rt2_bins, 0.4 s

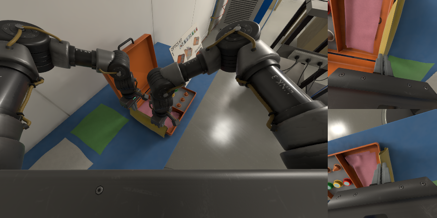R 398 9 116, 0 0 -100, -84 54 0, 2. L 496 163 116, 0 0 -100, -85 53 0, 2. Base. Head 0 57. Camera 120 0 692, 54 0 -84, 0 -100 0

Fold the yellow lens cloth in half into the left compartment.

0 146 119 112 128 128 129 246 145 119 112 128 129 130 254 128 128 128 128 128
